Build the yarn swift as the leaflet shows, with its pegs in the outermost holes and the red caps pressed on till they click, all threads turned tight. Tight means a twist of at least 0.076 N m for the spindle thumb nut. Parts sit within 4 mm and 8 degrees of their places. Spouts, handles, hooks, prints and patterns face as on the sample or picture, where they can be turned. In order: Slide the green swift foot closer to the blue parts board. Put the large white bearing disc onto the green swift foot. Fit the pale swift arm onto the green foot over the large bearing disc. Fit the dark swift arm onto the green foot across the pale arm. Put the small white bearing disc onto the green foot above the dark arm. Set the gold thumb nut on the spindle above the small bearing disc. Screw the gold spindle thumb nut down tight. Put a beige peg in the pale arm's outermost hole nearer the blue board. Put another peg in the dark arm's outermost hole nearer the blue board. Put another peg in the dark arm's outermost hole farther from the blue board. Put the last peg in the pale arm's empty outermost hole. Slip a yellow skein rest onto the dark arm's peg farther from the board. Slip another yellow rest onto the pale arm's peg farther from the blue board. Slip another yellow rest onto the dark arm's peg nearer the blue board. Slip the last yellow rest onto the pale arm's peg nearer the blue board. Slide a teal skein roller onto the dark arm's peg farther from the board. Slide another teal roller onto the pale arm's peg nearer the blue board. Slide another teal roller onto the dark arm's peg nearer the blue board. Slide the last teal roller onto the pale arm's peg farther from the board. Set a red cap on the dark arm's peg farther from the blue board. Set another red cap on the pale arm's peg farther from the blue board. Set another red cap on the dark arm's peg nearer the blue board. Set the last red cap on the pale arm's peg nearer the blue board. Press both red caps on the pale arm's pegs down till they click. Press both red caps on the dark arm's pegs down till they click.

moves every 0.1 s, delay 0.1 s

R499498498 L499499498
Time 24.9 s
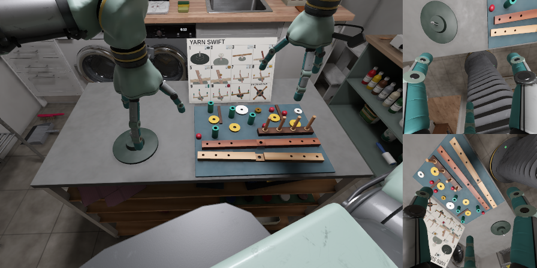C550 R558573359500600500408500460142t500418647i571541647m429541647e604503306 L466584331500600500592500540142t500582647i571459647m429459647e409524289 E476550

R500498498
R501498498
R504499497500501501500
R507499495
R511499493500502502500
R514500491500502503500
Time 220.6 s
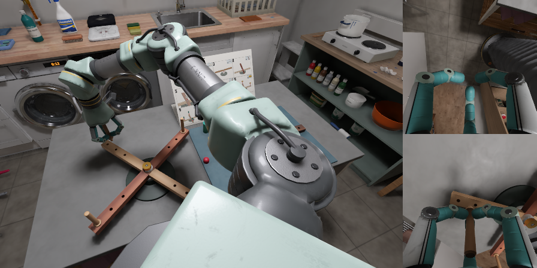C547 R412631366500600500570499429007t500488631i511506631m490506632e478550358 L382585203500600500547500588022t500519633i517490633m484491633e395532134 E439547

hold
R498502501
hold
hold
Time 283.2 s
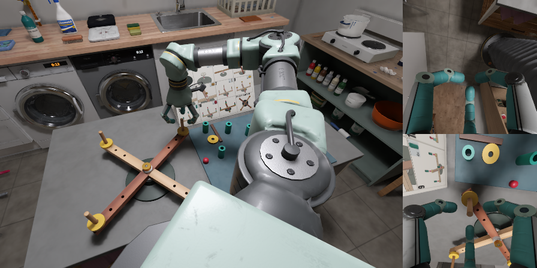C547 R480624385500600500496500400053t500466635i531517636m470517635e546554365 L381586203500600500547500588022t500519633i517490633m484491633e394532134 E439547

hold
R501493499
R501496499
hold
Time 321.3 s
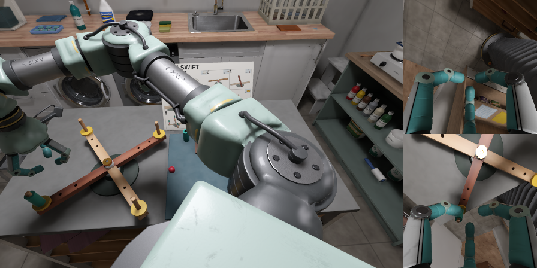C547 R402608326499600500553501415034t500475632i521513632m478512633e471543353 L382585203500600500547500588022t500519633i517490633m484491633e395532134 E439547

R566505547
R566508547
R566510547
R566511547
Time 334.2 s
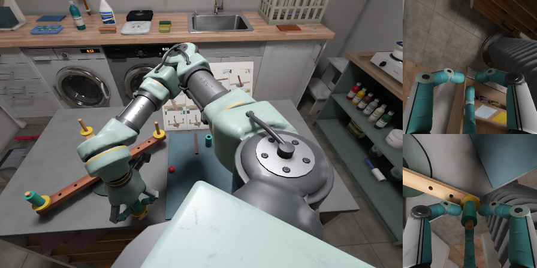C547 R452634305499600501557501418034t500475632i522512632m478512632e489560363 L382586203500600500547500588022t500519633i517490633m484491633e394532134 E439547

R501492500e499493500
R501484500e500488501
R502467500e501476502
R504454503e507469504 Le499501501
R515455517e528467510
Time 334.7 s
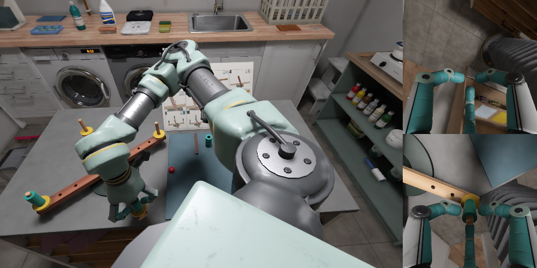C547 R452629305499600501557501418034t500475632i522512632m478512632e489555363 L382586203500600500547500588022t500519633i517490633m484491633e394532134 E439547

R527465534e554474516
R539484550499499499500
R545500559
R548510563
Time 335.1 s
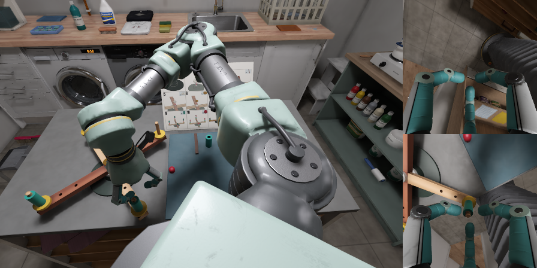C547 R459619315499600501557501418034t500475632i522512632m478512632e508549368 L382586203500600500547500588022t500519633i517490633m484491633e395532134 E439547

R548514563
R548516563500499500500
R548516563
R548516563
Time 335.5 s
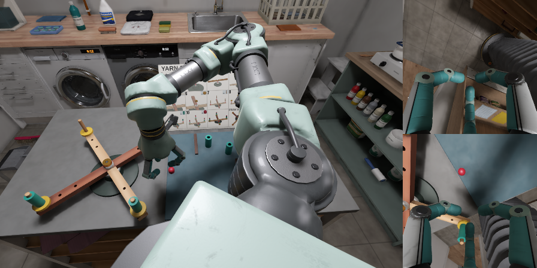C547 R471623331500600499558500418034t500475632i522512632m478512632e529551369 L381586203500600500547500588022t500519633i517490633m484491633e394532133 E439547

R548516563
R548516563
R548516563501499500500
R548516563
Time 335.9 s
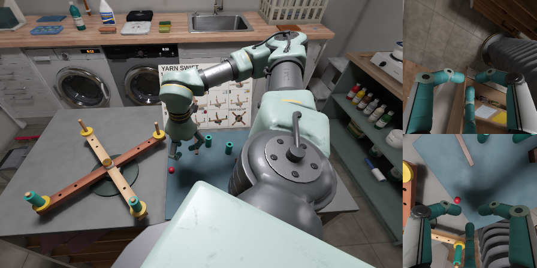C547 R487629353500600499558499419034t500475632i522512632m478512632e557555362 L381586203500600500547500588022t500519633i517490633m484491633e394532134 E439547

R547517561e536506481
R542517555501499500500e525505486
R536518546e517506489
R526516533
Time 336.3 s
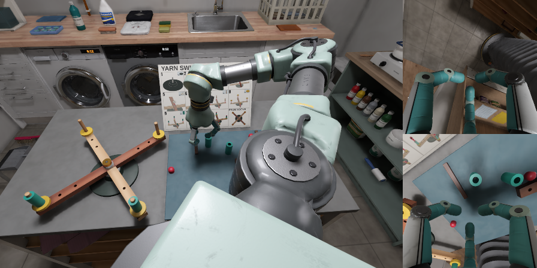C547 R499633369500600499559500419034t500475632i522512632m478512632e566555357 L381586203500600500547500588022t500519633i517490633m484491633e394532134 E439547

R517515521
R509510510
hold
hold
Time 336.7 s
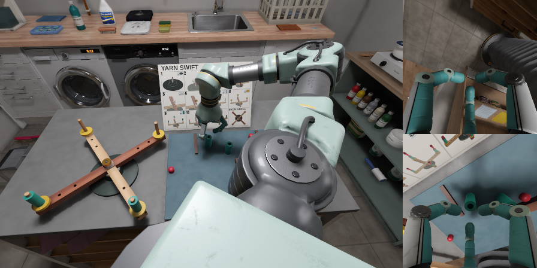C547 R505638378500600500559500419034t500475632i522512632m478512632e568556356 L381585203500600500547500588022t500519633i517490633m484491633e394532134 E439547

hold
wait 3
R500498498
R499498498
hold
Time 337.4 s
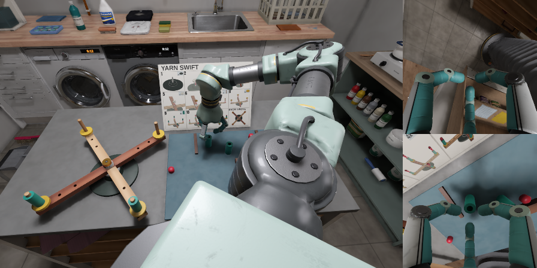C547 R506639378500600500559500419034t500475632i522512632m478512632e568556356 L381586203500600500547500588022t500519633i517490633m484491633e394532134 E439547

hold
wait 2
R501505499
R501512499
R501521498
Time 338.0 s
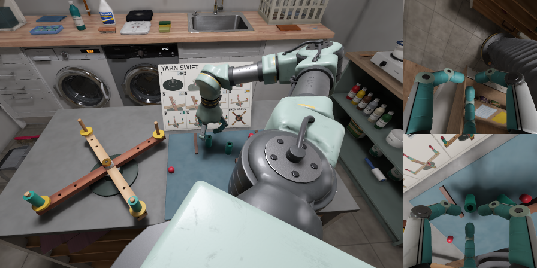C547 R505640378500600500559500419034t500475632i522512632m478512632e568556356 L381586203500600500547500588022t500519633i517490633m484491633e394532134 E439547

R501526499
R501524499
R501519499
R501511499500500500500
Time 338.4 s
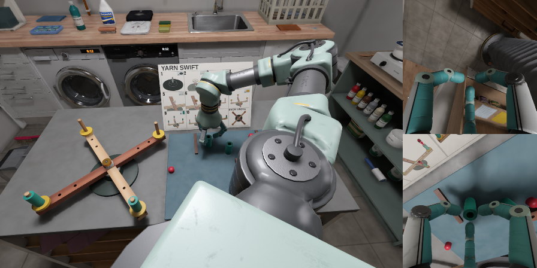C547 R505646378500600500559500419034t500475632i522512632m478512632e566556357 L381586203500600500547500588022t500519633i517490633m484491633e394532134 E439547

hold
hold
hold
hold
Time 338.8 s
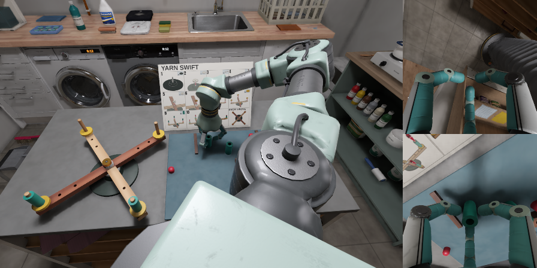C547 R506649378500600500559500419034t500475632i522512632m478512632e564557358 L381586203500600500547500588022t500519633i517490633m484491633e394532134 E439547

Rt500505500i496498500m504498500
hold
Rt500505500m504498500
Rt500503500i496498500m504498500
Rt500503500m504498500
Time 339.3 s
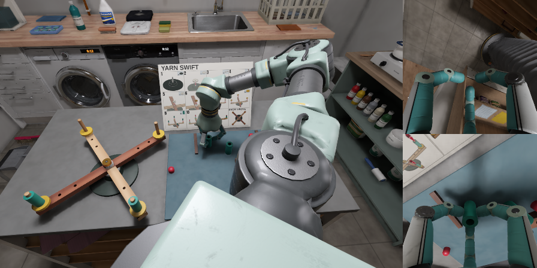C547 R506649378500600500559500419025t500480633i518510632m482510632e564557358 L381586203500600500547500588022t500519633i517490633m484491633e394532134 E439547

Rt500499500i499500500m501500500
Rt500501499i497499498m503498498
Rt500503497i494497496m506496496
Rt500505497i493496496m507496495
hold
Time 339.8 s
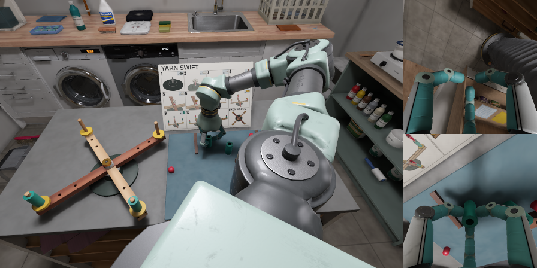C547 R506649378500600500559500419023t500480632i517510632m483509632e564557358 L381586203500600500547500588022t500519633i517490633m484491633e394532134 E439547

R500495499t500504498i495497497
R500490499
R494480499m505497497
R484469499
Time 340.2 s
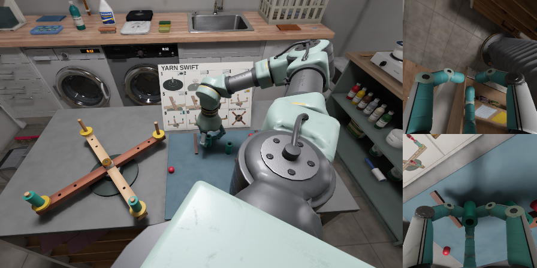C547 R505649378500600500559500419022t500481632i517509632m484509632e565556358 L381586203500600500547500588022t500519633i517490633m484491633e394532134 E439547

R470459500
R457453500
R448451501
R442451501
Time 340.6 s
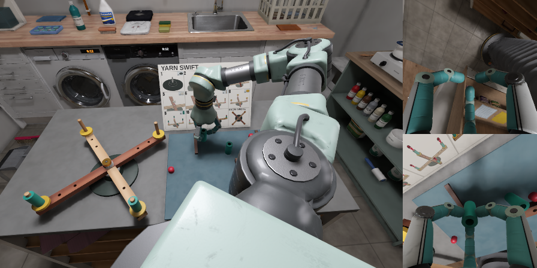C547 R499639378500600500559500419022t500481632i517509632m484509632e562556359 L381585203500600500547500588022t500519633i517490633m484491633e393532134 E439547

R440451501
R439451501e446483517
R440451500e444479515
R441451500500501500500
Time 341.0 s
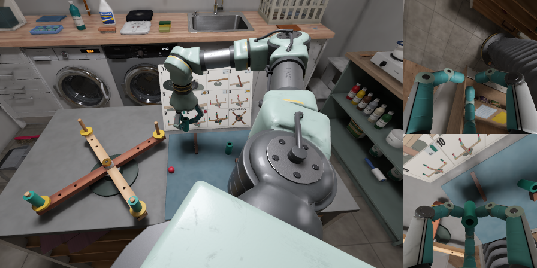C547 R479623379500600500559500419022t500481632i517509632m484509632e545551366 L381586203500600500547500588022t500519633i517490633m484491633e394532134 E439547

R444455500
R449460500
R458471500
R470484500
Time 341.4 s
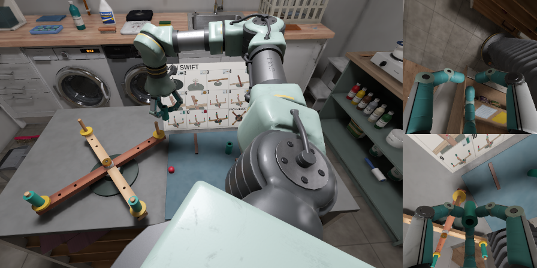C547 R464611379500600500559500419022t500481632i517509632m484509632e533546368 L382585203500600500547500588022t500519633i517490633m484491633e394532134 E439547

R482495499
R492500499
hold
hold
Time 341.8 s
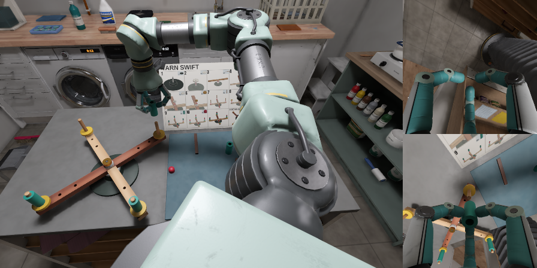C547 R456608379500600500558500419022t500481632i517509632m484509632e526544368 L382585203500600500547500588022t500519633i517490633m484491633e394532134 E439547

hold
hold
R501504499
R501511499
R501520500501500500500
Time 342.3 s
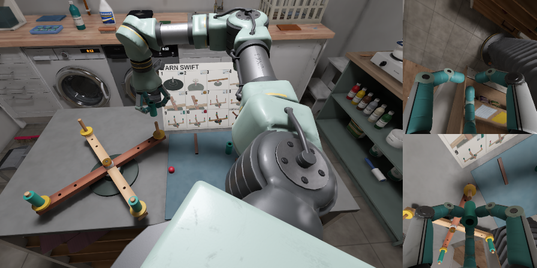C547 R456608380500600500558500419022t500481632i517509632m484509632e526544368 L382585203500600500547500588022t500519633i517490633m484491633e394532134 E439547

R501526500
R501525500i494496497
R501521499
R500515499
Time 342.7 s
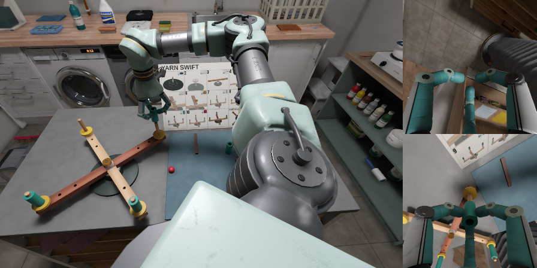C547 R456616380500600500558500419022t500481632i517509632m484509632e525547369 L382585203500600500547500588022t500519633i517490633m484491633e394532133 E439547

R501512499
R500507499
R501504499
hold
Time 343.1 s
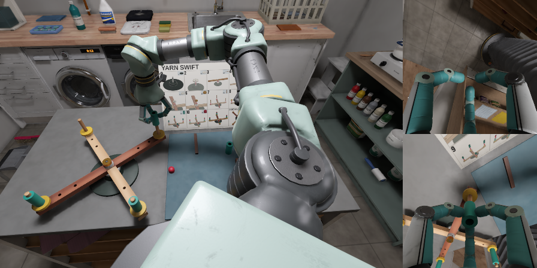C547 R456620380500600500558500419022t500481632i517508632m484509632e525549369 L382585203500600500547500588022t500519633i517490633m484491633e394532134 E439547

hold
hold
R501504499
R501512499i494497496m504496498
R501525499
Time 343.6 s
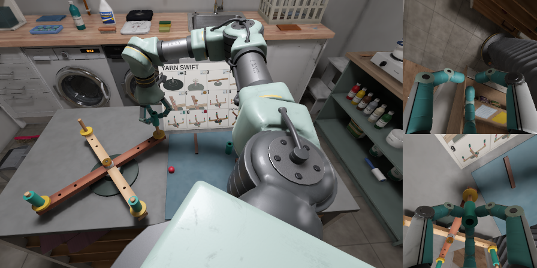C547 R456621380500600501558500419022t500481632i517508632m484509632e525549369 L382585203500600500547500588022t500519633i517490633m484491633e394532134 E439547

R501534499
R501535499
R501528499
R501517499
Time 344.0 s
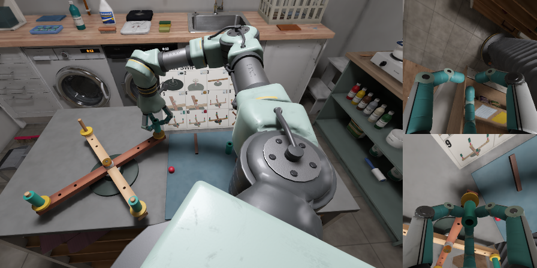C547 R456630380500600500558500419022t500481632i516509631m483508632e524552369 L382585203500600500547500588022t500519633i517490633m484491633e394532133 E439547

R501508499
hold
hold
hold
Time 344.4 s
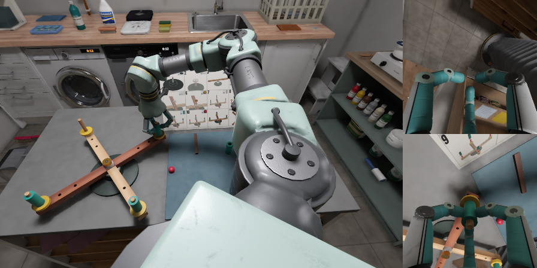C547 R456634380500600501558500419022t500481632i516509631m483508632e523555369 L382585203500600500547500588022t500519633i517490633m484491633e394532134 E439547

Rt500502499i497498499m503499499
Rt500500501i499500500m501500500
Rt500498500i501501500m499501500
Rt500497500i502501500m497501500
Rt500496499i503502499m496502499
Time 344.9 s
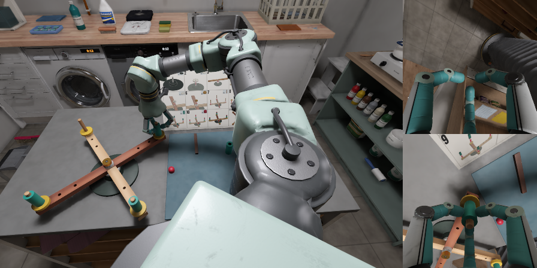C547 R456634380500600501558500419024t500479633i517509632m482509633e523555369 L382585203500600500547500588022t500519633i517490633m484491633e394532133 E439547

hold
Rt500498500i503502500m498502500
Ri502501501
hold
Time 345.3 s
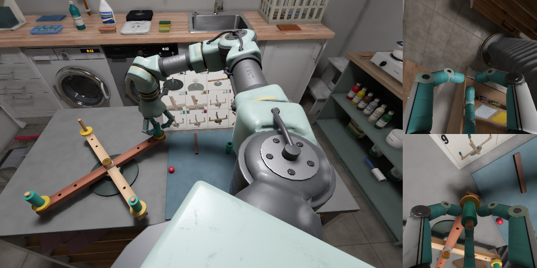C547 R456634380500600501558500419032t500475632i520511631m479511632e523555369 L382585203500600500547500588022t500519633i517490633m484491633e394532133 E439547

Ri501501501
R500495499
R500488499m500501500
R501477499
R501464499
R501460499
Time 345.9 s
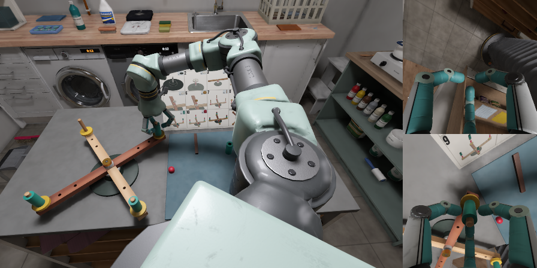C547 R456632380500600501558500419034t500475632i521512633m479512632e523554369 L382585203500600500547500588022t500519633i517490633m484491633e394532133 E439547

R501464499499500500500
R501474499
hold
R501492499500500500500
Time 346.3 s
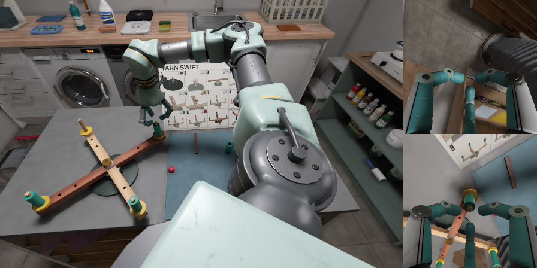C547 R456621380500600500558500419034t500475632i522512633m479513632e525550369 L382585203500600500547500588022t500519633i517490633m484491633e394532134 E439547

hold
R501498499
hold
hold
B503502497
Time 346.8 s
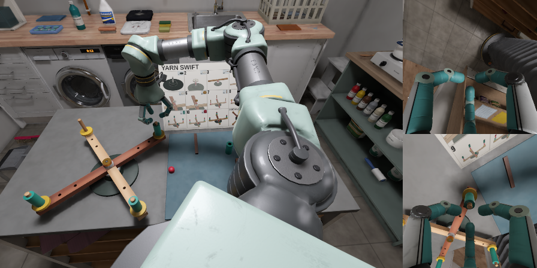C547 R456619380500600500558500419034t500475632i522512633m479513632e525549369 L382585203500600500547500588022t500519633i517490633m484491633e394532133 E439547

B513509489
B526519478
B538527469
B544531464
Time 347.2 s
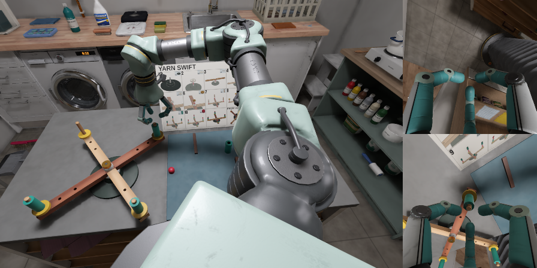C547 R454619380499600500558500419034t500475632i522512633m479513632e521549369 L380584203499600500547501588022t500519633i517490633m484491633e394532132 E439547

B544531464
B538528468
B526519478
B513510489
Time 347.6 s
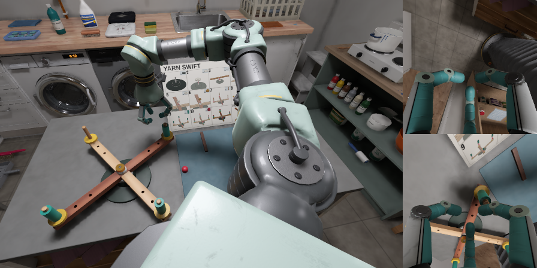C547 R457620380501600500558500419034t500475632i522512633m479513632e528549370 L382587203501600500547499588022t500519633i517490633m484491633e400532134 E439547

B509508491
B516516484
B528527472
B537536465
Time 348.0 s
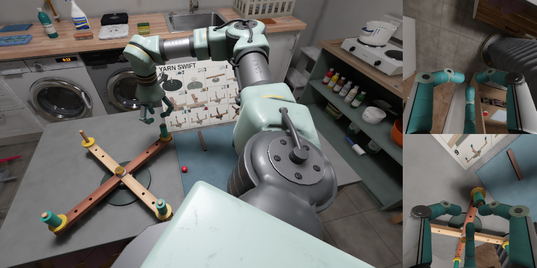C547 R455619379499600500558501419034t500475632i522512633m479513632e522549369 L381583202499600500547501588022t500519633i517490633m484491633e393532132 E439547

B541540463
B538537466
B528528474
B515515485
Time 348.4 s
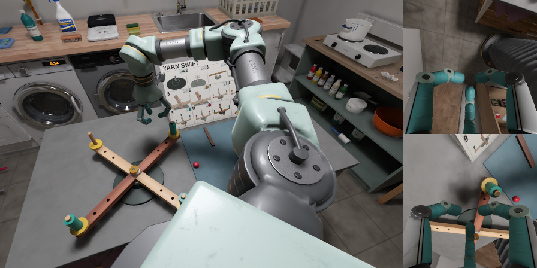C547 R457620380501600500558500419034t500475632i522512633m479513632e529549370 L382587203502600500547499588022t500519633i517490633m484490633e399532135 E439547

hold
hold
hold
hold
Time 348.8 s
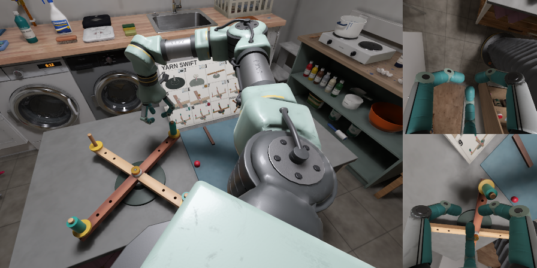C547 R456619380499600500558500419034t500475632i522512633m479513632e524549368 L382584203499600500547501588022t500519633i517490633m484491633e392532133 E439547

hold
hold
hold
hold
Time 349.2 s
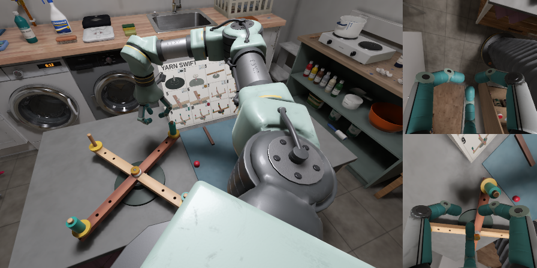C547 R456620380500600500558500419034t500475632i522512633m479513632e525549369 L381586203501600500547500588022t500519633i517490633m484491633e395532134 E439547

hold
hold
hold
hold
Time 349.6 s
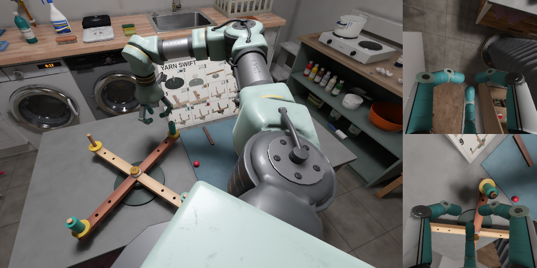C547 R456619380500600500558500419034t500475632i522512633m479513632e525549369 L382585203500600500547500588022t500519633i517490633m484491633e394532133 E439547

hold
R502493499
R508489499
R524488502
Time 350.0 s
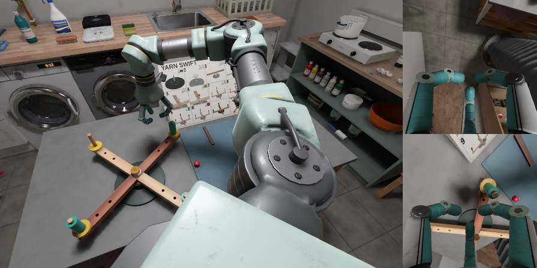C547 R456619380500600500558500419034t500475632i522512633m479513632e525549369 L382586203500600500547500588022t500519633i517490633m484491633e394532134 E439547

R540493504
R557502506
R567509507
R573514507
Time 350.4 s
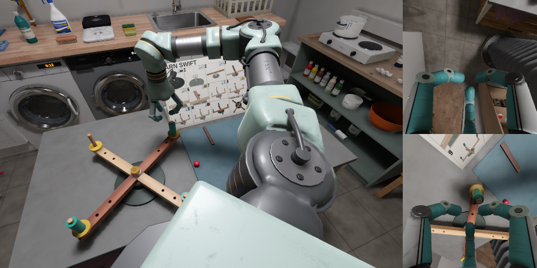C547 R467618381500600500558500419034t500475632i522512633m479513632e534549368 L382585203500600500547500588022t500519633i517490633m484491633e394532134 E439547

R575516508
R575517508
R575517507
R575517507
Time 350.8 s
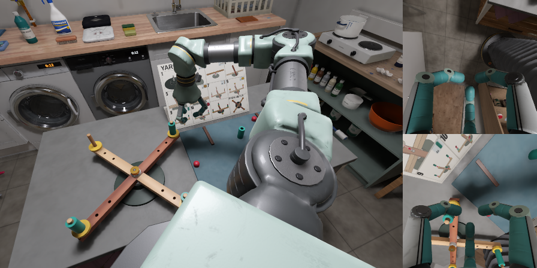C547 R489623384500600500558500419034t500475632i522512633m479513632e553553363 L381585203500600500547500588022t500519633i517490633m484491633e394532133 E439547

R575516507
R575516507e551510468
R575517507e548510467
R574517508e542510468
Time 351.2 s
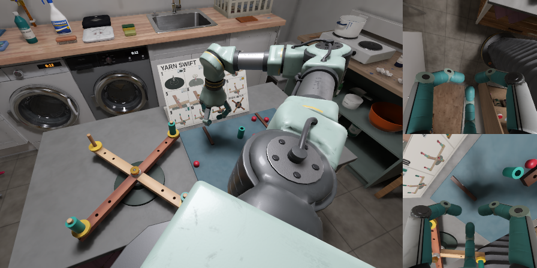C547 R511628387500600500558500419034t500475632i522512633m479513632e570556355 L381585203500600500547500588022t500519633i517490633m484491633e394532134 E439547

R573518507
R565518507
R555518505
R539517503
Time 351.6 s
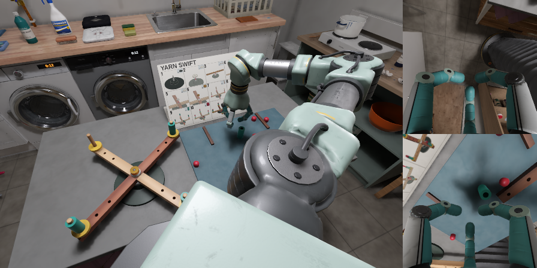C547 R534635389500600500558500419034t500475632i522512633m479513632e584558343 L381585203500600500547500588022t500519633i517490633m484491633e393532134 E439547

R524514501
R512509500
hold
hold
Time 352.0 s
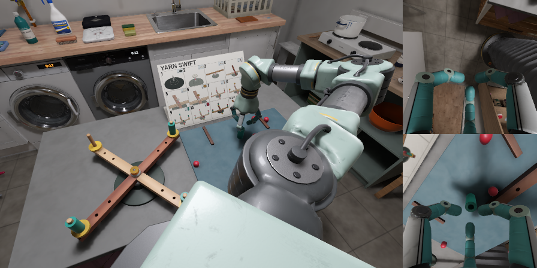C547 R540638390500600500558500419034t500475632i522512633m479513632e586559341 L381585203500600500547500588022t500519633i517490633m484491633e393532134 E439547

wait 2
R501505499
R501513499e497507502
R501521499
R500526499
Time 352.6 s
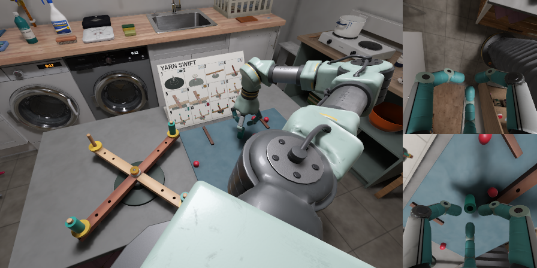C547 R540640390500600500558500419034t500475632i522512633m479513632e586559341 L381585203500600500547500588022t500519633i517490633m484491633e393532134 E439547

R500524499
R500519499
hold
R501504499
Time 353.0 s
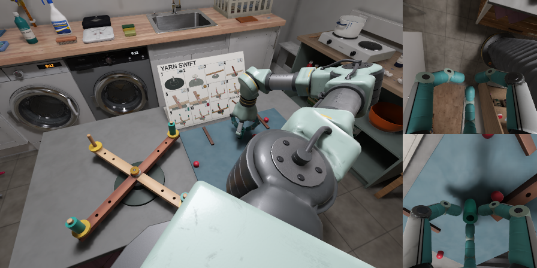C547 R540648390500600500558500419034t500475632i522512633m479513632e585562343 L381586203500600500547500588022t500519633i517490633m484491633e393532134 E439547

hold
hold
hold
Rt500505500i496498500m504498500
hold
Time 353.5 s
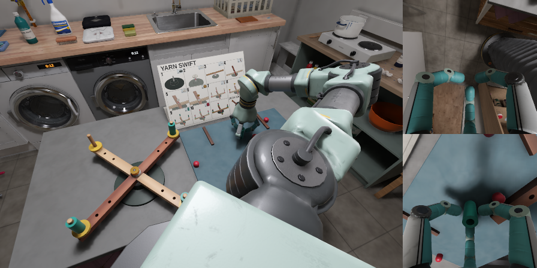C547 R540650390500600500558500419034t500475632i522512633m479513632e584562343 L381586203500600500547500588022t500519633i517490633m484491633e393532134 E439547

Rt500504500i496497500m504497500
Rt500503500i496497500m504497500
Rt500503500i496497500m504497500
Rt500499500i499500500m501500500
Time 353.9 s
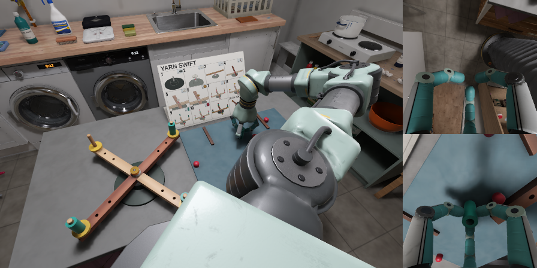C547 R540650390500600500558500419024t500480632i517510633m483510632e584562343 L381586203500600500547500588022t500519633i517490633m484491633e393532134 E439547

Rt500501498i497499497m503499497
Rt500503497i494497495m506497495
Rt500504497i493496495m507496495
Rm506497497
